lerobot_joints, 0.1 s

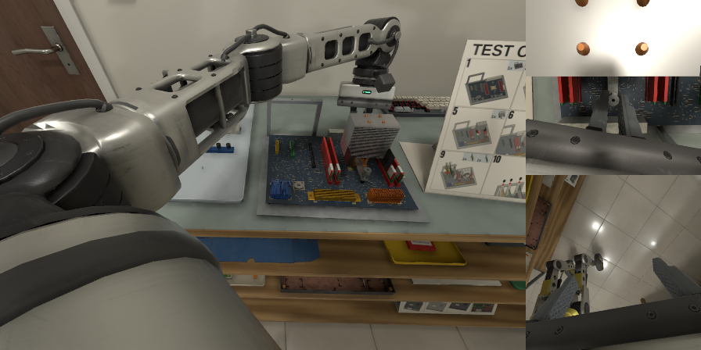R joints 150 -11 115 95 32 82 115, 334 -439 272, 0 0 -100, 0 -100 0, 110. L joints 90 24 -87 39 -80 100 -133, 574 230 60, -19 -17 -97, -50 86 -5, 15. Torso joints 355. Base. Head 46 45. Camera 97 59 371, 49 52 -70, 72 -69 0
{"right_j1.pos": 150.4, "right_j2.pos": -11.3, "right_j3.pos": 115.3, "right_j4.pos": 94.9, "right_j5.pos": 31.6, "right_j6.pos": 82.5, "right_j7.pos": 114.8, "right_grip.pos": 100, "left_j1.pos": 90.2, "left_j2.pos": 23.7, "left_j3.pos": -86.6, "left_j4.pos": 39.4, "left_j5.pos": -79.9, "left_j6.pos": 100.1, "left_j7.pos": -133.4, "left_grip.pos": 13, "t1.pos": 355.2, "forward.pos": 0.0, "left.pos": 0.0, "turn_left.pos": 0.0, "pan.pos": 46.3, "tilt.pos": 44.6}

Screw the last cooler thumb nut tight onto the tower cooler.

{"right_j1.pos": 150.4, "right_j2.pos": -11.3, "right_j3.pos": 115.3, "right_j4.pos": 94.9, "right_j5.pos": 31.6, "right_j6.pos": 82.5, "right_j7.pos": 114.8, "right_grip.pos": 100, "left_j1.pos": 89.7, "left_j2.pos": 23.8, "left_j3.pos": -85.5, "left_j4.pos": 39.5, "left_j5.pos": -80.8, "left_j6.pos": 100.3, "left_j7.pos": -162.3, "left_grip.pos": 27, "t1.pos": 355.2, "forward.pos": -0.1, "left.pos": 0.0, "turn_left.pos": 0.0, "pan.pos": 46.2, "tilt.pos": 44.6}
